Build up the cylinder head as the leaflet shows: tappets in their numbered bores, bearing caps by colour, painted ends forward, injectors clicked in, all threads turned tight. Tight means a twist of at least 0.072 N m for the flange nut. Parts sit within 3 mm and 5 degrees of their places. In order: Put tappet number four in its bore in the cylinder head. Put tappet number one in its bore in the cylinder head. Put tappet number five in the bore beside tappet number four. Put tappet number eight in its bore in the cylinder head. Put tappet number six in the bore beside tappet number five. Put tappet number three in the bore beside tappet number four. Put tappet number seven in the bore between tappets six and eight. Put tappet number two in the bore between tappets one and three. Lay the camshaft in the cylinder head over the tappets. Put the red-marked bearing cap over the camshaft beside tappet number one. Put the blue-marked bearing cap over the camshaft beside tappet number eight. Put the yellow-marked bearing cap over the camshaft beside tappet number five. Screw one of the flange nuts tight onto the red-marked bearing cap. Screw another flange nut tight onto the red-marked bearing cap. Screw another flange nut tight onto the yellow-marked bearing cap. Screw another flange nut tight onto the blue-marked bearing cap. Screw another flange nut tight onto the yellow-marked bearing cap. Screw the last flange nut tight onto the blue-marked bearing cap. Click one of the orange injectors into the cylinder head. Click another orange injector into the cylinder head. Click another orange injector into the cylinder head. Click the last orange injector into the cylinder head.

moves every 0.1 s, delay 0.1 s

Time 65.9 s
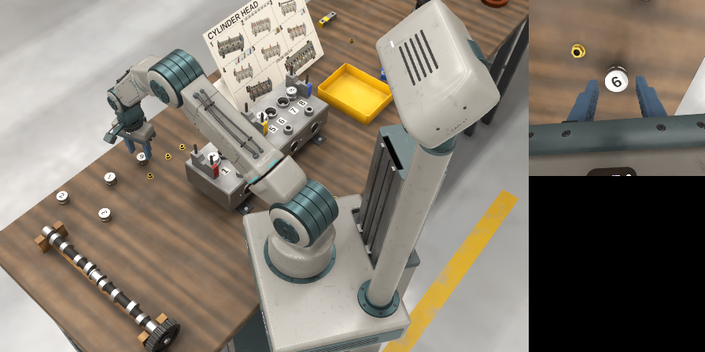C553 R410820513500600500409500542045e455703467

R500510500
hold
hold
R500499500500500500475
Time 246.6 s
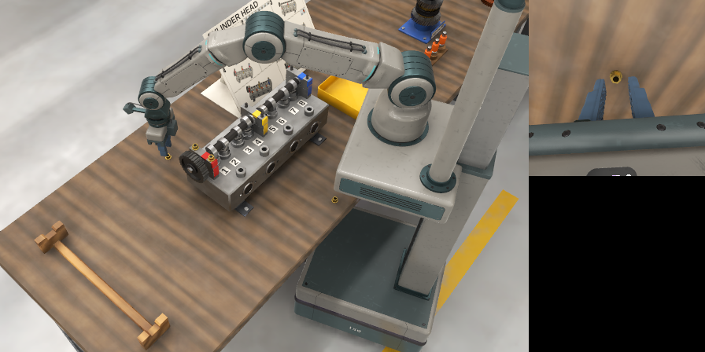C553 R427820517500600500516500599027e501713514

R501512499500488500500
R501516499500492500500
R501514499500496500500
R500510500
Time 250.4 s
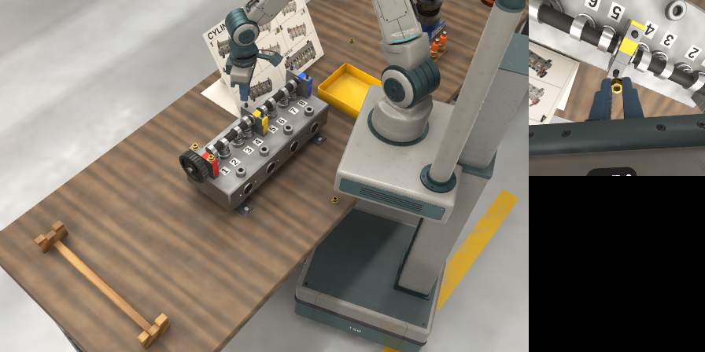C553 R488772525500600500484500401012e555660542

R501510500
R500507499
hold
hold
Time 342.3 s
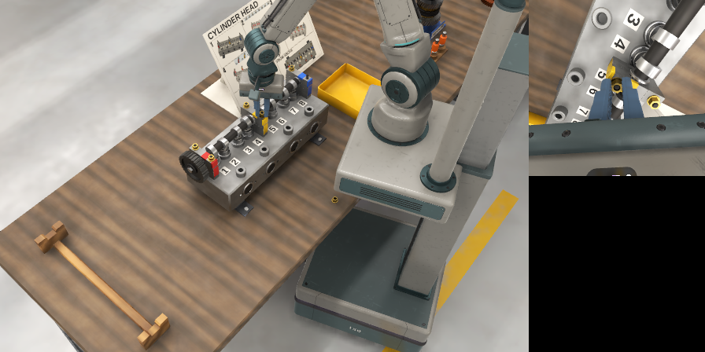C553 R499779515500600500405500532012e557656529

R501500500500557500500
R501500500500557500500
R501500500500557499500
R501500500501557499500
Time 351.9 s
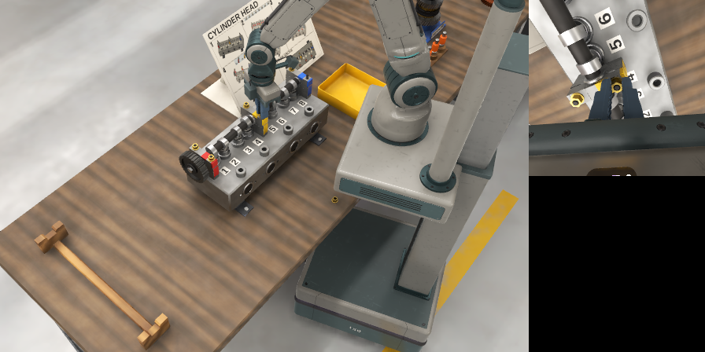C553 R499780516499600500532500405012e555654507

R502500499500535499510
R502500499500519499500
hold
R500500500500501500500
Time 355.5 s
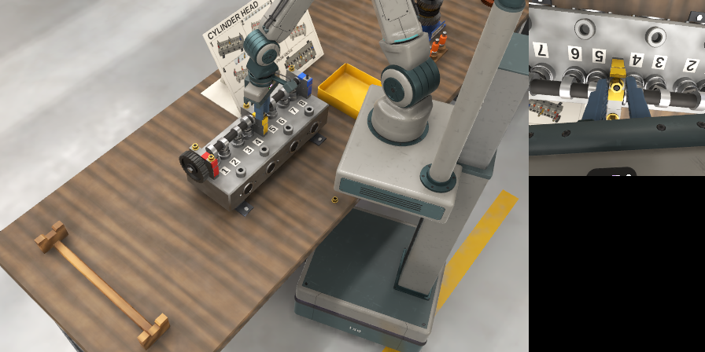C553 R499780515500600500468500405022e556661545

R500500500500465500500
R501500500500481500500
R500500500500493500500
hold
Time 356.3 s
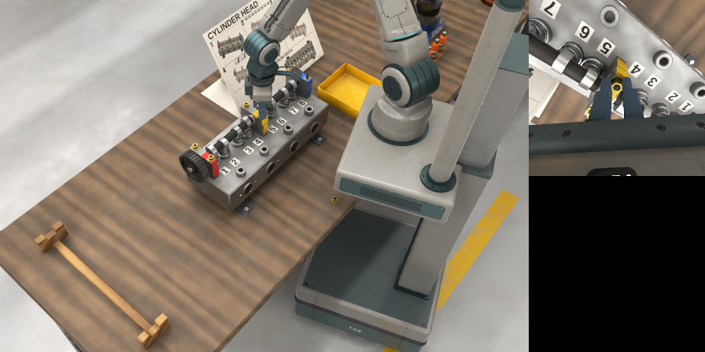C553 R499780516500600500500500400012e556663549

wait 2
R500500500500513500500
R500500500500527500500
R500500499500540500500
R500500499500549500500
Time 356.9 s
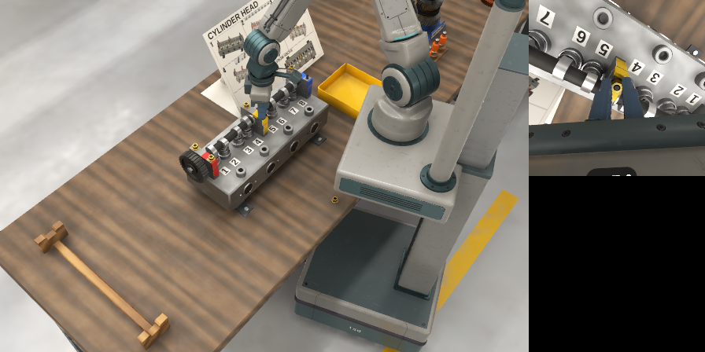C553 R499780516500600500475500403012e556661544

R500500499500554500500
R500500499500555500500
R500500500501554500500
R500500500501554500500
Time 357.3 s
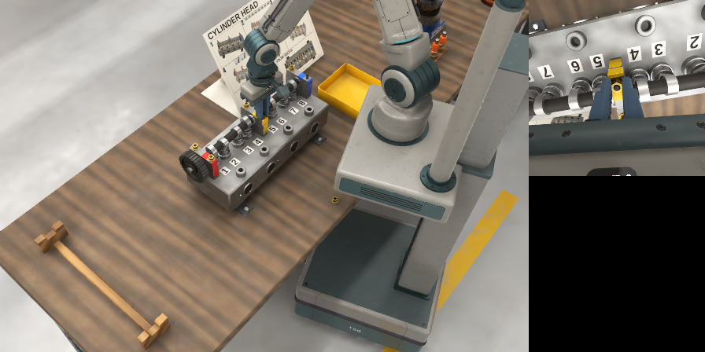C553 R499780515500600500420500441012e556658538

R500500500501555500500
R500500500500555500500
R501500500500555500500
R501500500501555500500
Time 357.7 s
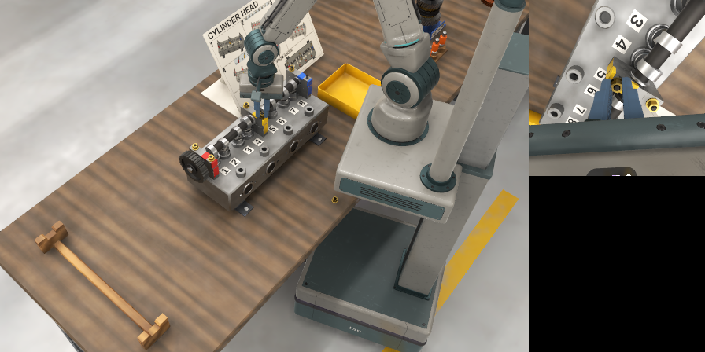C553 R499780515500600500401500516012e556656530

R501500500501555500500
R501500500500555500500
R501500500500555500500
R501500500500554500500
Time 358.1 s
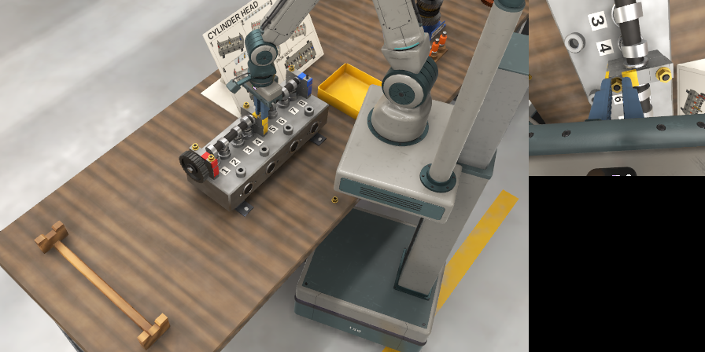C553 R499780516500600500443500582012e556655524

R501500500500554500500
R501500500501555500500
R501500500501555499500
R501500500500555499500
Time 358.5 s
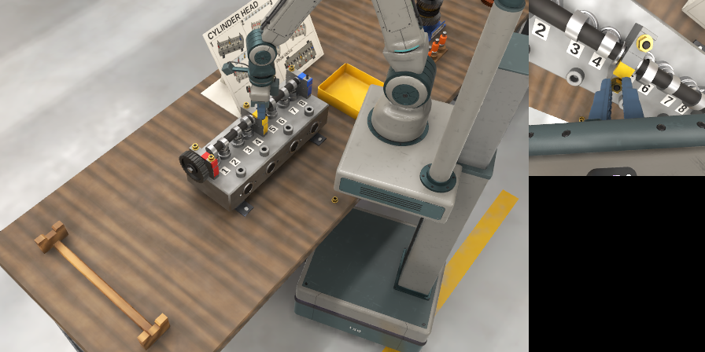C553 R499780516499600500529500596012e556654518

R502500500500555500500
R502500500500555500500
R502500499500555500500
R502500499500555500500
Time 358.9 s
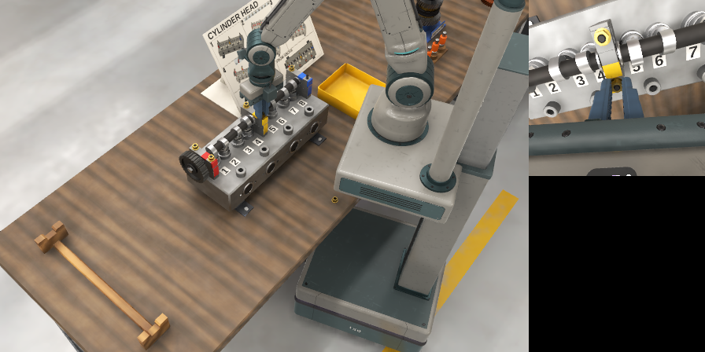C553 R499780516500600500589500546012e556654514

R502500499501555499500
R502500499501554499500
R502500499500554500500
R502500499500555500500e500500495
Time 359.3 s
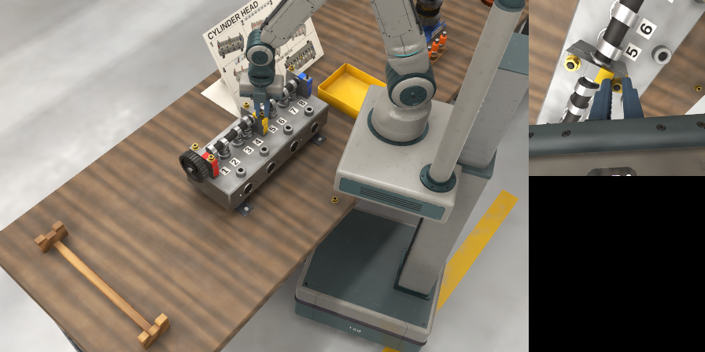C553 R499780516500600500595500469012e555654509

R502500499500555500500
R502500499500554499500
R502500499500549499500
R502500499501543499500
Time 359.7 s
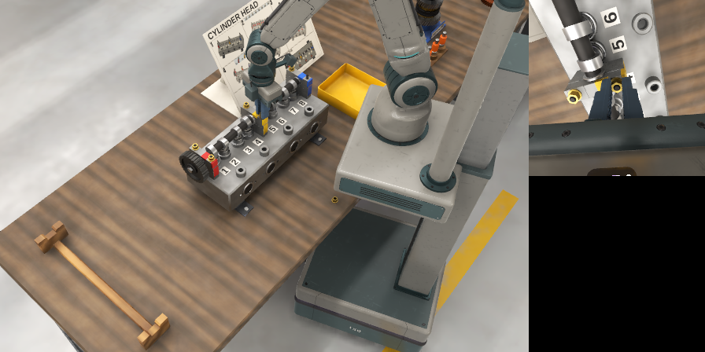C553 R499780516500600500544500410012e555654506

R501500499501537499500
R501500499500531500500
R501500499500524500500e500501489
R501500499500518500500
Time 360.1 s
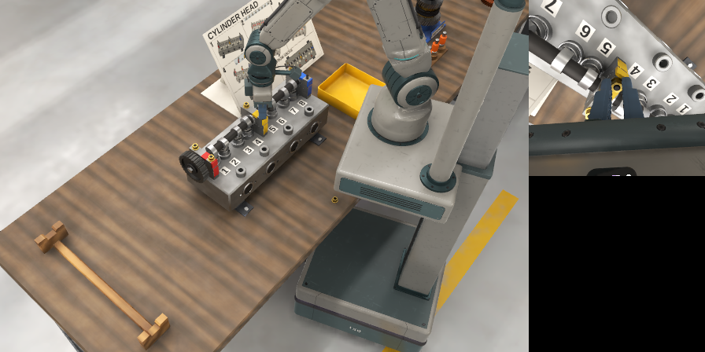C553 R499780516500600500499500400012e555654504

R501500499500512500500e499502488
R501500499500507500500
R501500499500504499500
hold
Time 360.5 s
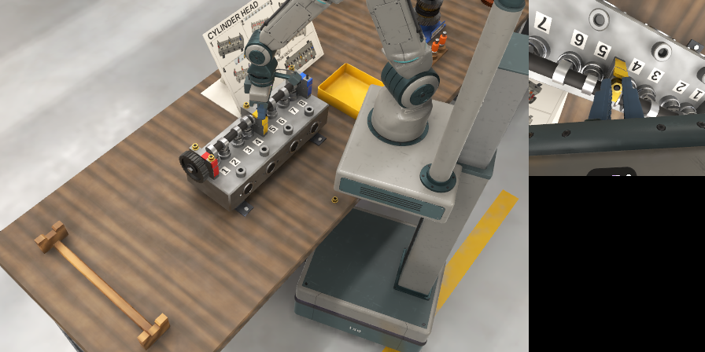C553 R499780516499600500480500402012e554655500

hold
R501500499500500500511
hold
hold
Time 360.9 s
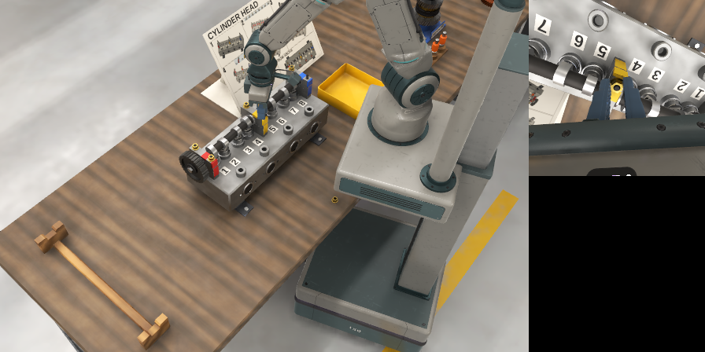C553 R499780515500600500479500402023e555655499

hold
R500499501
R500493500e505498496
R501485500500497500500e511496494
R503478498500485500500e518494496
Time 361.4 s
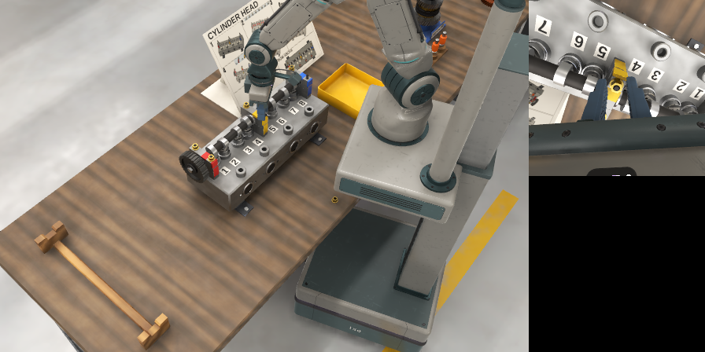C553 R499778515500600500479500402023e557654498

R504476496500473500503
R506483494500465500500
R507492493500462500500
R509501492499461499500
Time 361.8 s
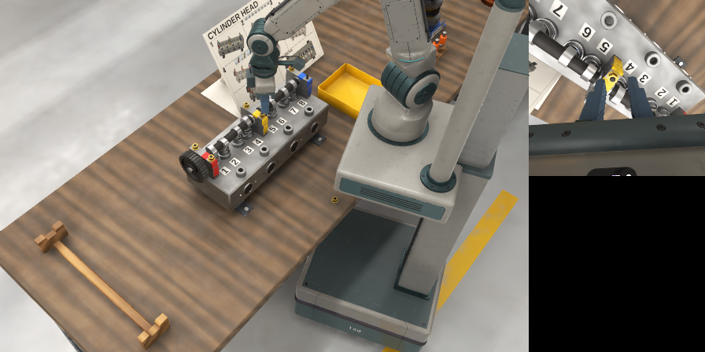C553 R501770514500600500513500401026e563651500

R509505491499461499500
R509508492500461500500
R509510491500461500503
R510513491499461500500
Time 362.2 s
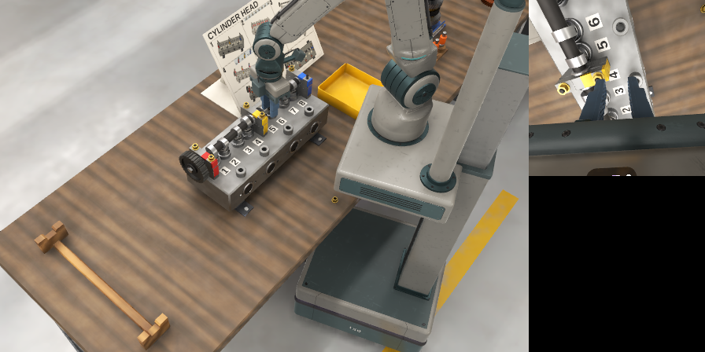C553 R504772510500600500564500423026e566650502

R509514491499461500500
R510515491500461500500
R510516491500461500500
R509517492499461500500
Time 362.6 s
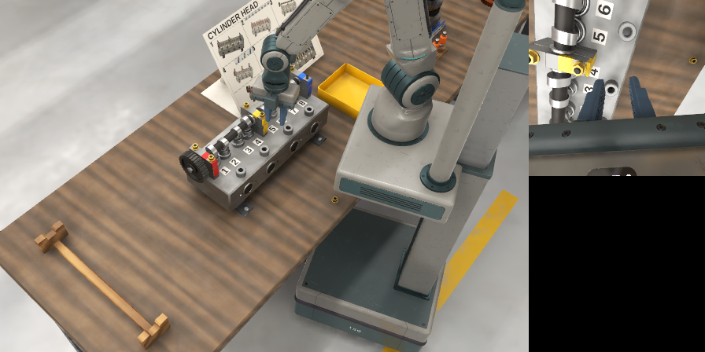C553 R509779506500600500597500477029e563651502

R508517493499463500500
R507515494500467500500
R505512495500473500500
R502508497499481500500
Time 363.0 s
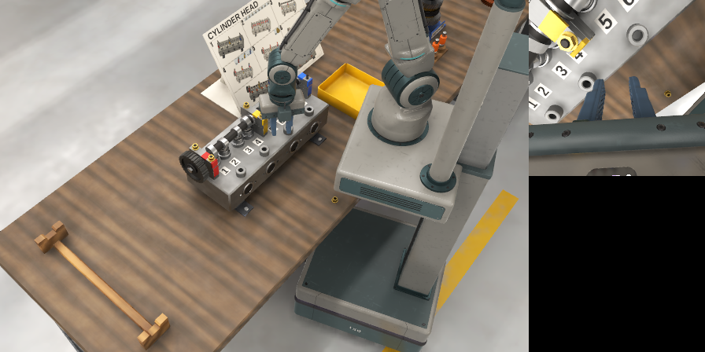C553 R512785503500600500596500528029e559653502

R501505499499489500500
R501502500500495500500
hold
R500500500
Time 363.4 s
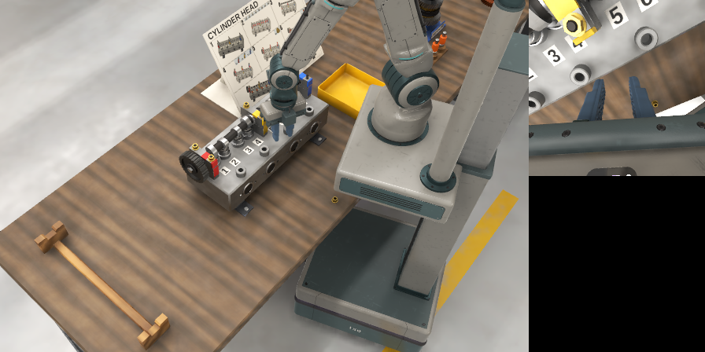C553 R512787502500600500591500542029e558653502

hold
B499500500
B492500501
B479500502
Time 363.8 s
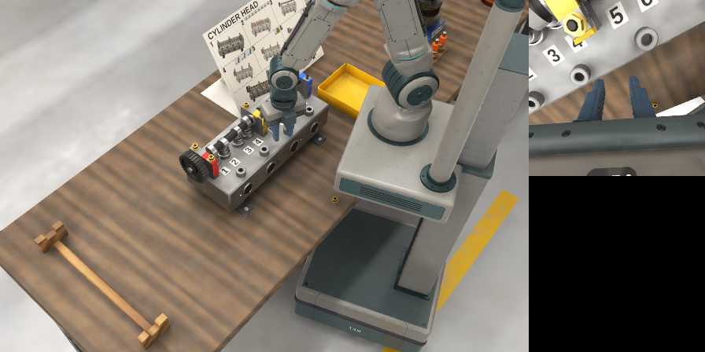C553 R513787502500600500591500542029e559653502

B463500504
B451500506
B443499508
B440499508
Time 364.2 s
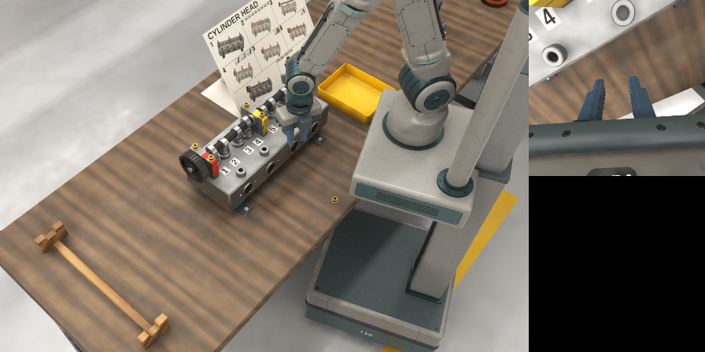C553 R525787497500600500591500543029e570653497

B441499507
B447500504
B457500504
B471500503
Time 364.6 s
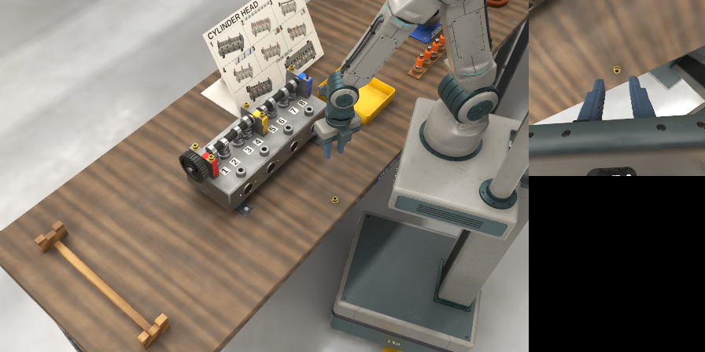C553 R548787486500600500590500545029e594653488

B486500502
hold
hold
hold
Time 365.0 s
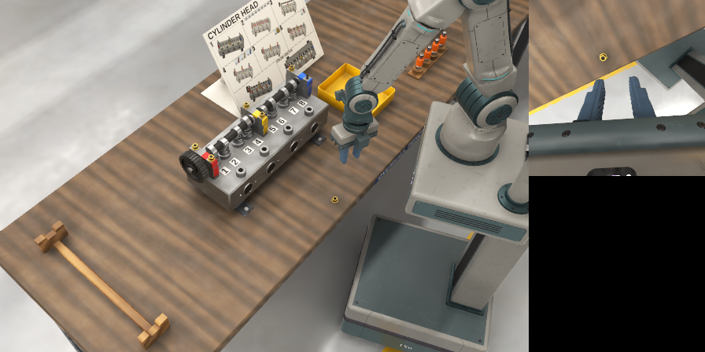C553 R556787483500600500589500545029e601653485

hold
hold
hold
R499500500500496500500
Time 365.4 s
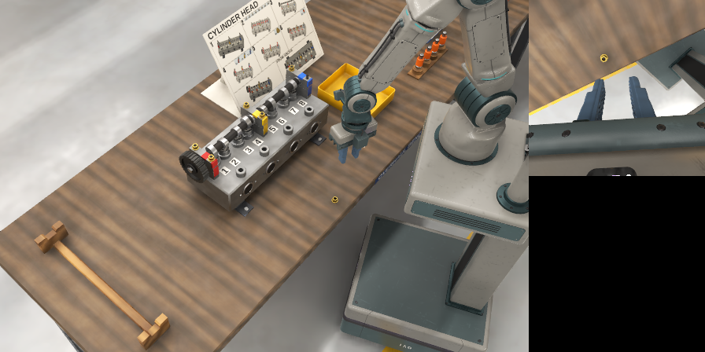C553 R555787483500600500589500545029e601653485

R499502498500491500500
R496512496500482500500
R493523493500474500500
R491534491500469500500
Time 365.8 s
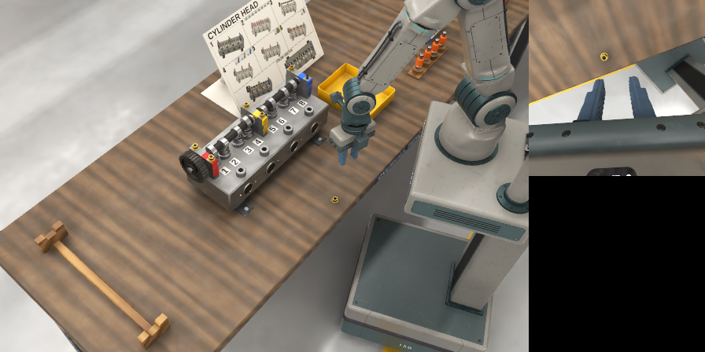C553 R554791482500600500579500561029e595656484

R490541490499467500500
R491544490499466500500
R491542491500468500500
R493536493500473500500
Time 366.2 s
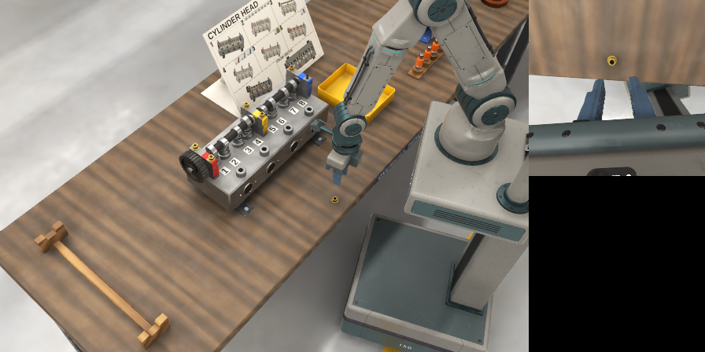C553 R551806479500600500547500588029e580664484

R495528494500478500500
R498519498500487500500
R499511499500494501500
hold
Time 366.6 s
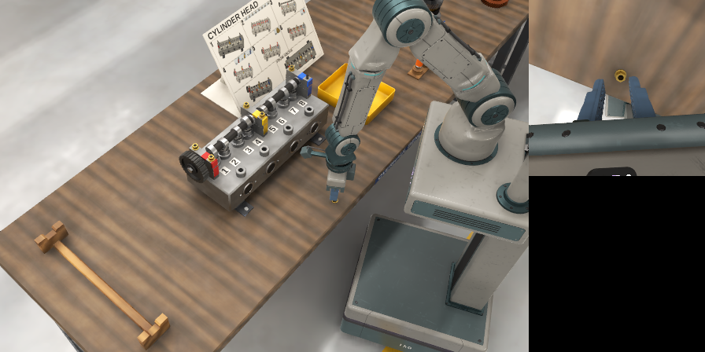C553 R548819476500600500516500599029e568675481

hold
hold
hold
R501500501499502499500
R502501502499504499500
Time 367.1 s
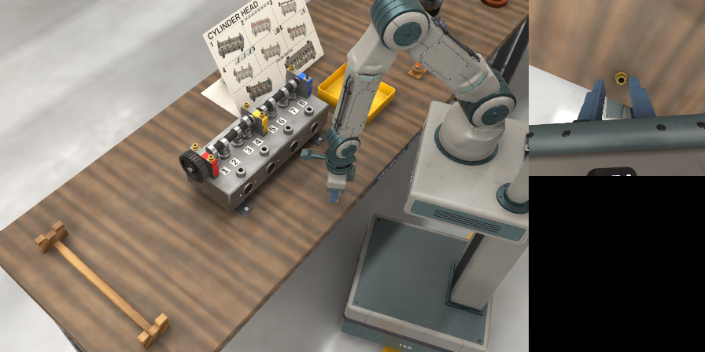C553 R548819476500600500516500599029e568675482

R503505503500508500500
R505509503500510500500
R504514502500508500500
R501516501
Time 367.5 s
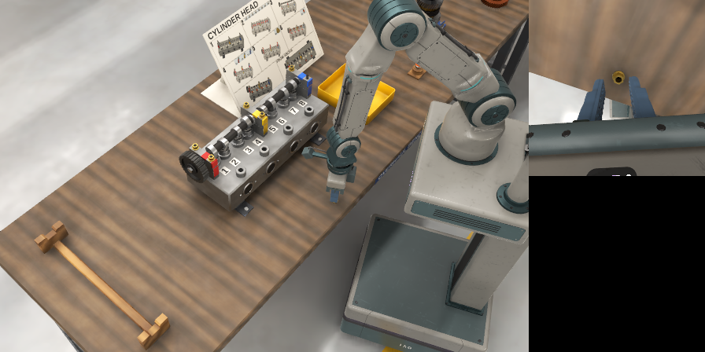C553 R550821477500600500525500597029e566676482

R500512500
R500507500
R501504500
hold
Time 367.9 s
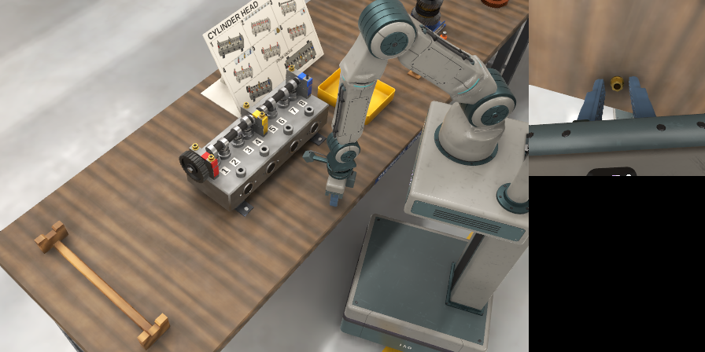C553 R550827477500600500528500596029e562681481

R500500500
R500499500500500500477
hold
R500500500
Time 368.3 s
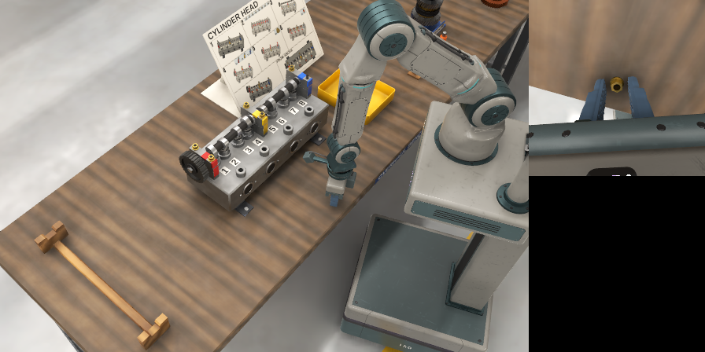C553 R550827477500600500528500596012e562681481

hold
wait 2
R500495500500499500500
R499488502500495500500
R498482509500483500500
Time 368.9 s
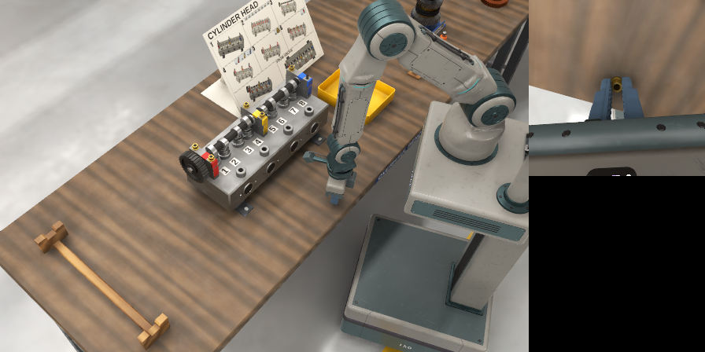C553 R550826477500600500528500596012e563680481

R496479518500472500500
R493475526500465500500
R491472532500462500500
R491470536500461500500
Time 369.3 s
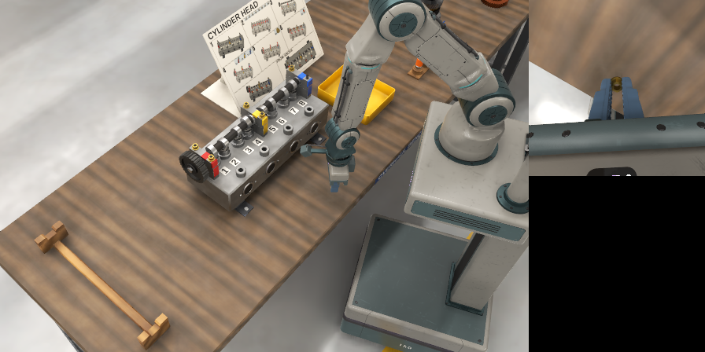C553 R548817484500600500492500600012e569673489

R490470537499461500500
R490470538499461500500
R489470539500461500500
R489470539500462500500
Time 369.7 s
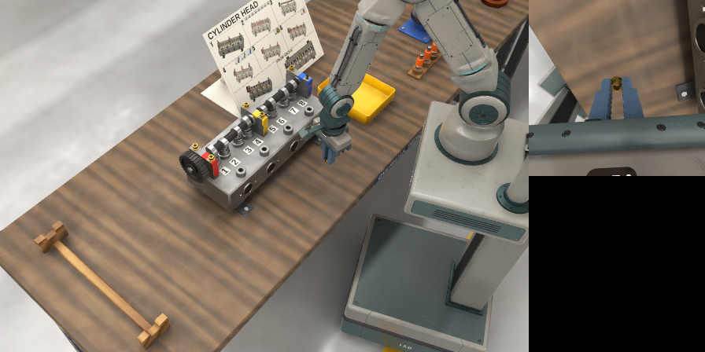C553 R545805499500600499440501580012e580666510

R489470539500462500500
R490471540500461500500
R490471540500461500500
R489472539499461500500
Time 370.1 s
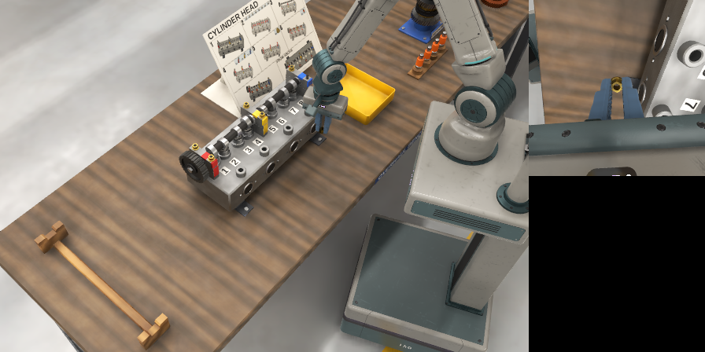C553 R540790518500600500404500528012e595662528

R489473539499461500500
R490475539500461500500
R490476538500461500500e518507527
R490478537500460500500e516510528
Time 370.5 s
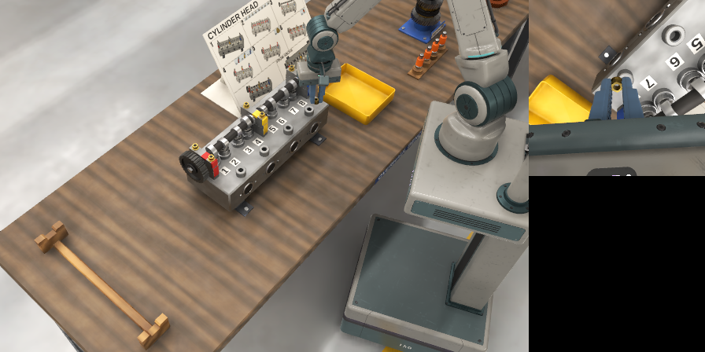C553 R536780533500600500402500479012e602663537

R491481536500460500500
R491486533500461500500
R492491528500463500500
R494499520500470500500
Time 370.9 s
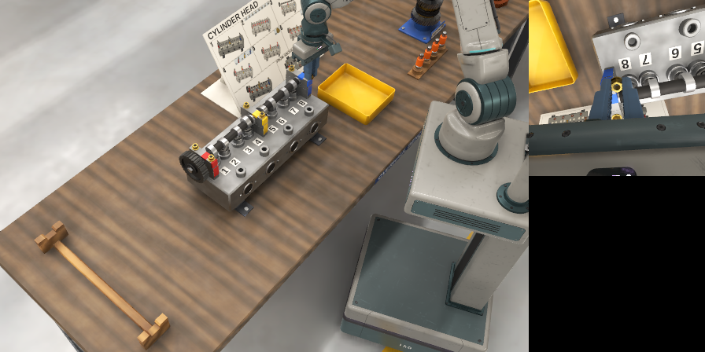C553 R533772548500600500429500429012e608668548

R497507511500479500500
R499511504500489500500
R500511500
R500507499500499500500
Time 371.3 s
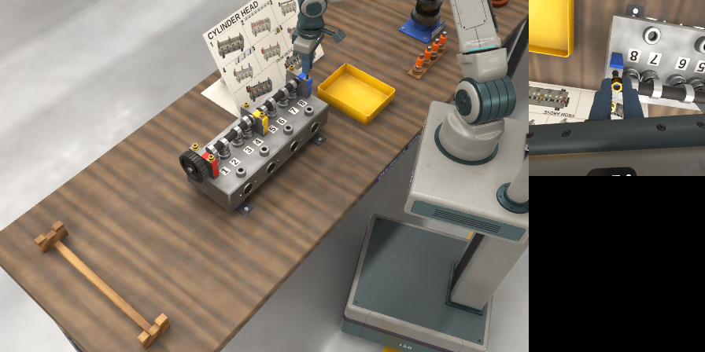C553 R531774554500600500456500410012e608673554

hold
R500500500
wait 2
R501500501
R502501502
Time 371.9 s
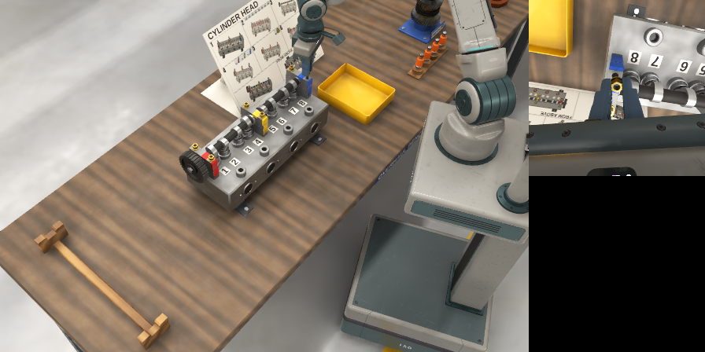C553 R531776553501600500456500410012e608674554

R502503501
R500505500
R499505500
R500505500
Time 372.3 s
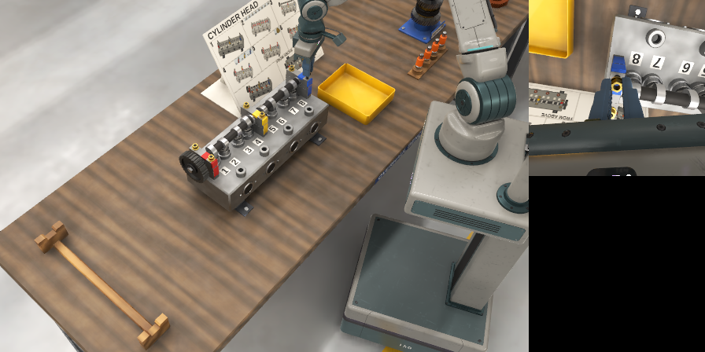C553 R532777554501600500456500410012e608674555

R501506500
R500506500
R499506500
R500505500
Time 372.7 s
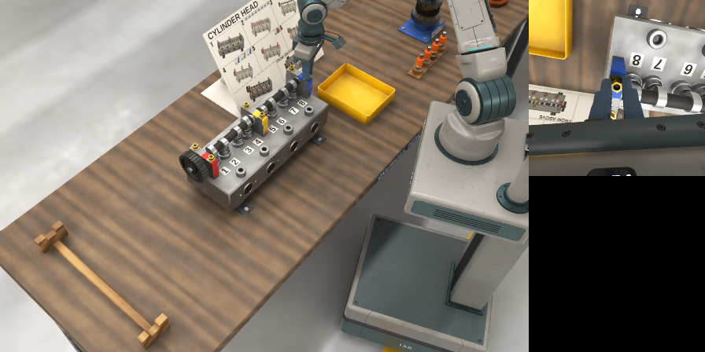C553 R532779554501600500456500410012e607675556

hold
R500500500
hold
hold
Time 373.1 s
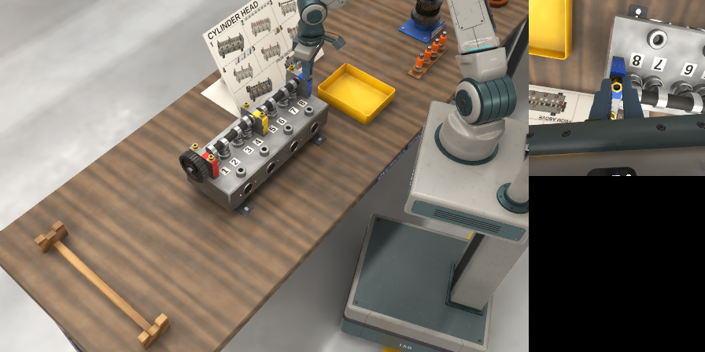C553 R532779554501600500456500410012e607675555

hold
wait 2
R500500500500513501500
R500500500500527501500
R500500500500541500500
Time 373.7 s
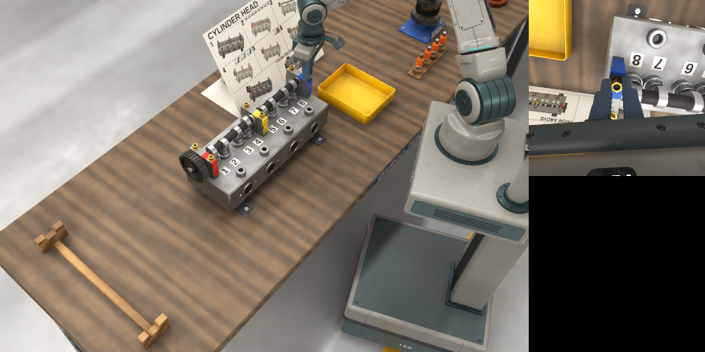C553 R532779554500600500450500413012e607674555

R500501500500551499500
R500501500500556500500
R500501500501557500500
R500501500501557499500
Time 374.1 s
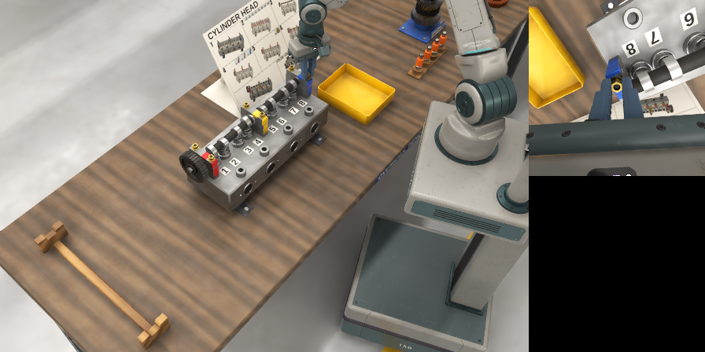C553 R532779554499600499403499475012e603669546

R500501500500557499500
R500501500500557500500
R500501500501557500500
R500501500501557499500
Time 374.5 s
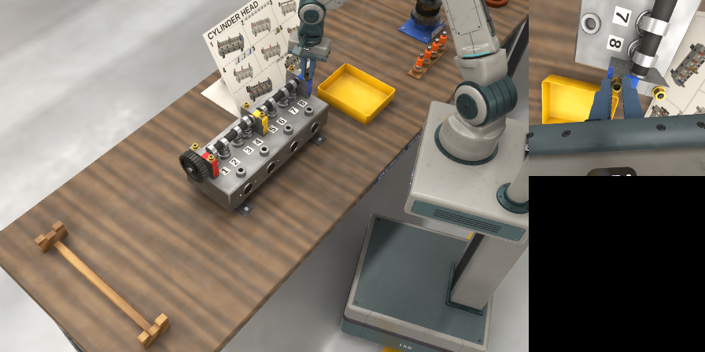C553 R532779554500600500416500554012e599665538

R500501500500557499500
R500501500500557500500e493497488
R500501500500557500500
R500501499500557500500
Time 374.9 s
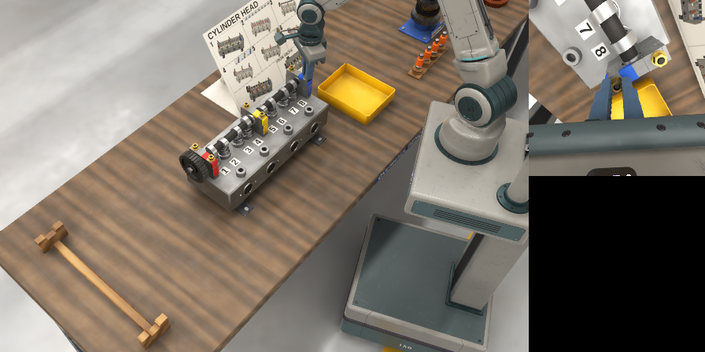C553 R532779554500600500484500599012e595664532

R500501499501557499500
R500501499500557499500
R501501499500557500500
R501501499501557500500
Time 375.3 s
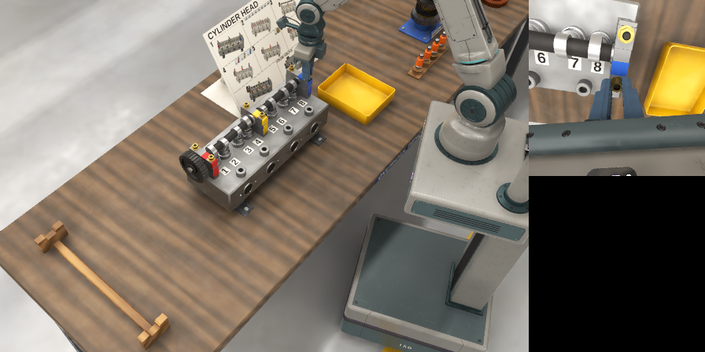C553 R532779554500600500562500578012e592663525

R501501499500557499500
R501501499500557499500
R501501499500557499500
R501501499500557499500
